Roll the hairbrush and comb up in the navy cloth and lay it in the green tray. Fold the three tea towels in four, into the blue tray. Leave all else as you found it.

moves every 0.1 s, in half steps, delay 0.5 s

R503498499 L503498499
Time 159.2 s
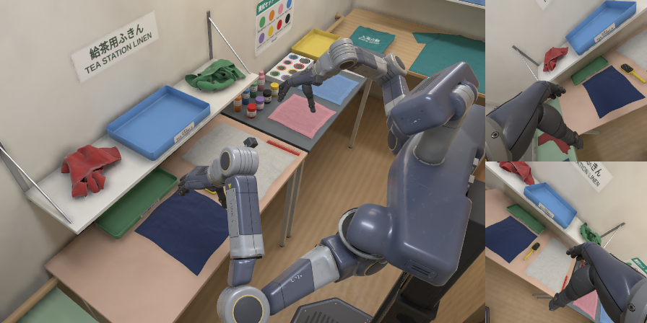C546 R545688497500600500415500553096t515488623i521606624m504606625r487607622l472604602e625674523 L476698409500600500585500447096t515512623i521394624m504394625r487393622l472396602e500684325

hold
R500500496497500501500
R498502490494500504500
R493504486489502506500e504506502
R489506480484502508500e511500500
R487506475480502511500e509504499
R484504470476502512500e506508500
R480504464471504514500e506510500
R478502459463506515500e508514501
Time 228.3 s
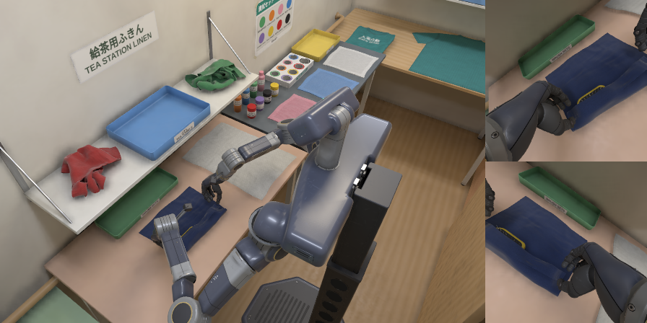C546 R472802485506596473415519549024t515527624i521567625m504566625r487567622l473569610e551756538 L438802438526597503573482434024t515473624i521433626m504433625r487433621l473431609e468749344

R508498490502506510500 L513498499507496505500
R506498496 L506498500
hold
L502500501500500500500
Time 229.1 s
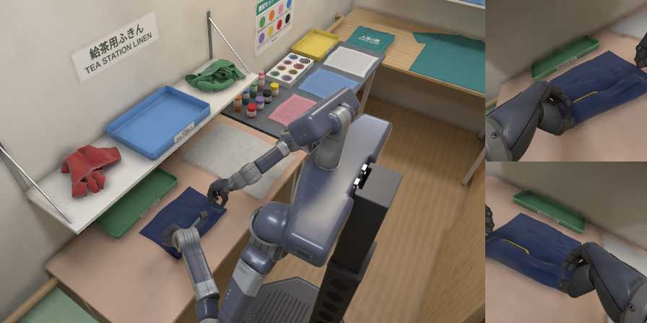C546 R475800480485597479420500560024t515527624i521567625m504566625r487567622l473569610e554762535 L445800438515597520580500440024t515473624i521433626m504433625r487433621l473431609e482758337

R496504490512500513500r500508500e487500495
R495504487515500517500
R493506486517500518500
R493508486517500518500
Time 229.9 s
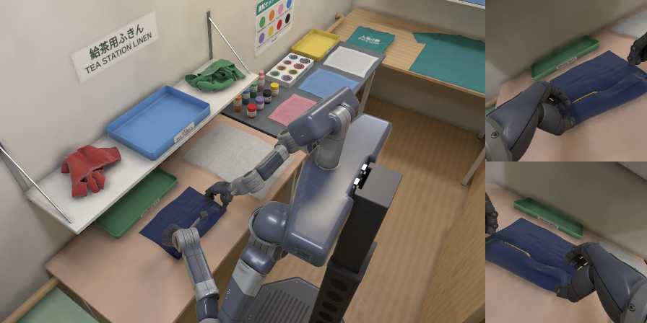C546 R472801478473596491421483559050t515514624i521580625m504579625r487580622l472582610e550763533 L445800438515597520580500440024t515473624i521433626m504433625r487433621l473431609e483758337

R494516493517500518500
R494518493517502518500
R495520496517502516500
R494520498517502516500
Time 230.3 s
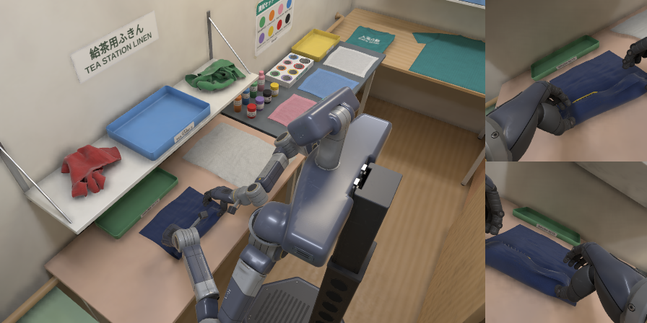C546 R470804476460591503425465556050t515514624i521580625m504579625r487580622l472582610e548766529 L444800438515597520580500440024t515473624i521433626m504433625r487433621l473431609e483758337

R493514501511502511500
R493508506
R492504508502500501500
R495502507
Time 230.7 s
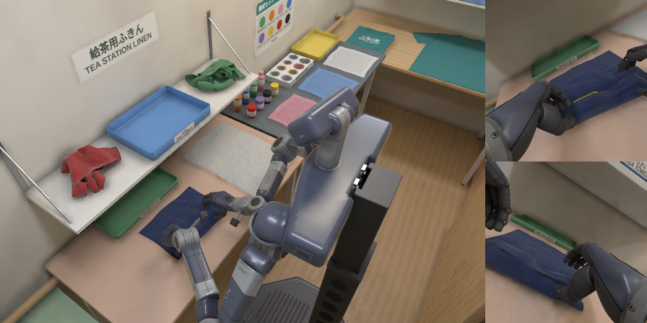C546 R468808475447583516432447550050t515514624i521580625m504579625r487580622l472582610e545768525 L444800438515597520580500440024t515473624i521433626m504433625r487433621l473431609e483758337

hold
hold
hold
R500500500
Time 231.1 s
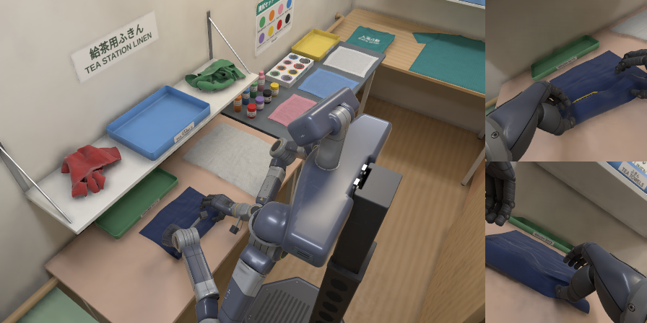C546 R466810476445581520434443549050t515514624i521580625m504579625r487580622l472582610e544769523 L444800438515597520580500440024t515473624i521433626m504433625r487433621l473431609e483758337

Rt500500501
R499502502
R498502504499500502500
R498502506t500498500
R495502507e493494501
R492502508500502500500t499497500
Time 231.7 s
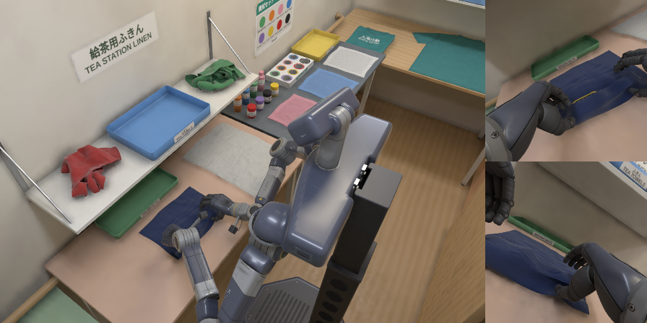C546 R465810476445581520434443549050t515515624i521580625m504579625r487580622l472582610e543769523 L445800438515597520580500440024t515473624i521433626m504433625r487433621l473431609e483758337

R495500507
R498498504t498497500
R501494503
R502490501t498497500
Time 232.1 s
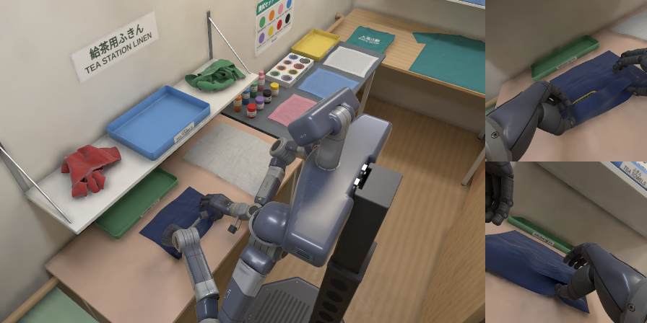C546 R464810477444581519434443549048t516516625i521580625m504579625r487580622l472582610e543769523 L445800438515597520580500440024t515473624i521433626m504433625r487433621l473431609e483758337

R502488501
R500488500t501501500
R499490502
R497490501
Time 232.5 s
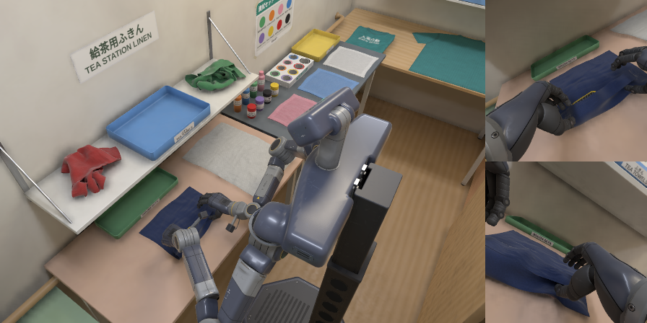C546 R463810478445581520434443550050t515515625i521580625m504579625r487580622l472582610e543768524 L444800438515597520580500440024t515473624i521433626m504433625r487433621l473431609e482758337

R497490503
R497492503
R497494503
R495494502
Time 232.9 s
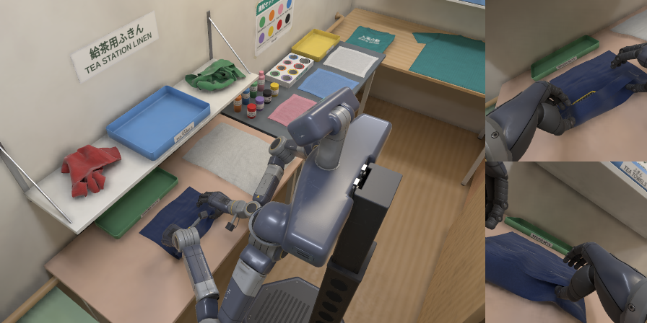C546 R463808478445581520434443549051t515513625i521580625m504579625r487580622l472582610e543768524 L444800438515597520580500440024t515473624i521433626m504433625r487433621l473431609e483758337

R494494504
R494496504
R497498503
R499498502
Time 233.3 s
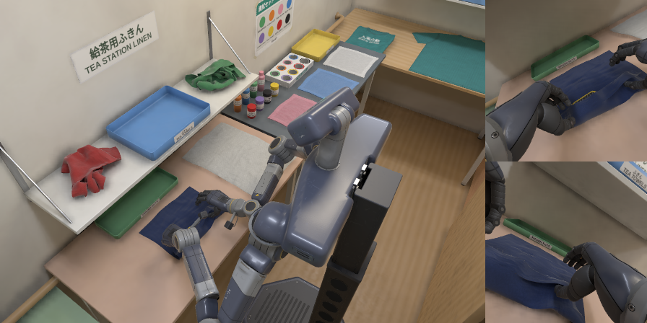C546 R461806479445581520435443549051t515514625i521580625m504579625r487580622l472582610e542767524 L444800438515597520580500440024t515473624i521433626m504433625r487433621l473431609e483758337

hold
R502498501
hold
hold
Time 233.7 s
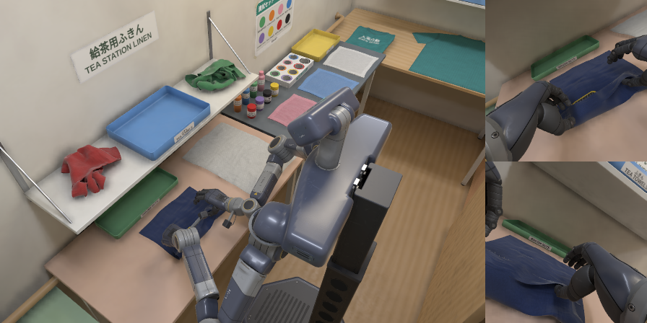C546 R460805479445581520434443549051t515514625i521580625m504579625r487580622l472582610e542767524 L444800438515597520580500440024t515473624i521433626m504433625r487433621l473431609e483758337

R499498502 L503498499
R496498505
R491496505 L501498498
R488496504 L499498497
R486496503e489492500 L500498496
R486496503501500503500e489490500 L500500496
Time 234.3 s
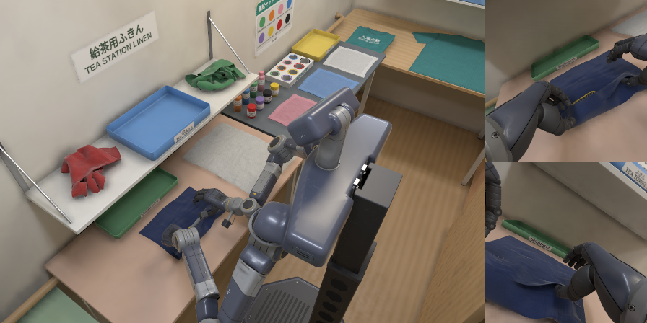C546 R459805479445581520434443549051t515514625i521580625m504579625r487580622l472582610e542767525 L445800438515597520580500440024t515473624i521433626m504433625r487433621l473431609e483758337

R487496499 L500500496
R489498495 L500498496
R488498493 L500498494
R489498491 L498498495
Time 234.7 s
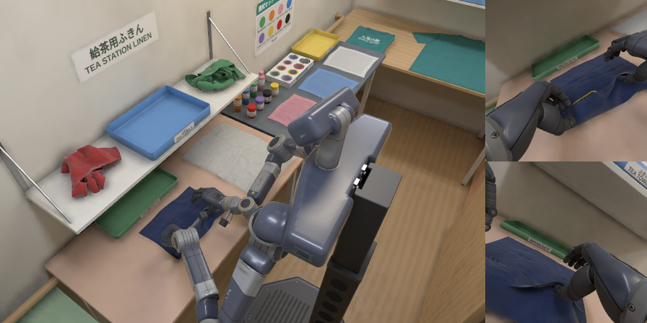C546 R456805480445581520434443549051t515514625i521580625m504579625r487580622l472582610e540766524 L444800437515597520580500440024t515473624i521433626m504433625r487433621l473431609e483758336

R491498490 L500500496
R491498490 L500498496
R492496488 L500498494
R493496486 L499498493
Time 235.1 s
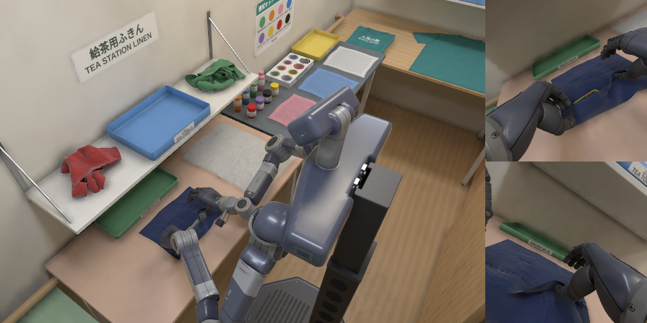C546 R453804480444580520435442549051t515514625i521580625m504579625r487580622l472582610e538765523 L443800436515597521580500440024t515473624i521433626m504433625r487433621l473431609e484757336

R495496487 L498500495
R495496487 L498500495
R495496487 L500498496
R495496487 L500498496
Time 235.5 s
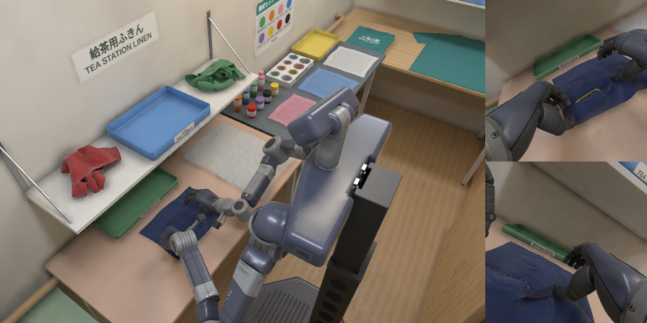C546 R450804477444580520435442549051t515514625i521580625m504579625r487580622l472582610e536766520 L443800435515597521580500440024t515473624i521433626m504433625r487433621l473431609e484756335

R495494487 L500498496
R495494487e484494491 L500498496
R495494487 L500498496
R494494489 L500498496
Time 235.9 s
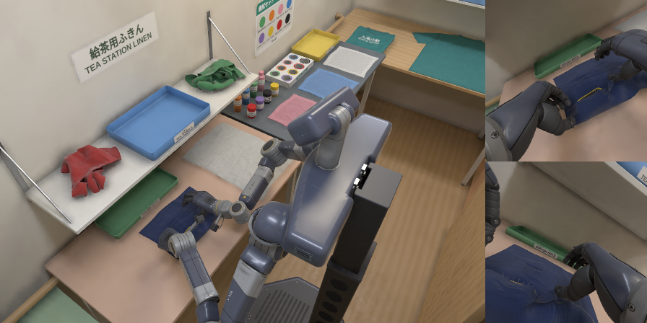C546 R448803474444580520435442549051t515514625i521580625m504579625r487580622l472582610e534766518 L442800434515597520580500440024t515473624i521433626m504433625r487433621l473431609e485756334

R494496489 L500498496
R496496490
R499496491 L503500499
R500496496 L503500499
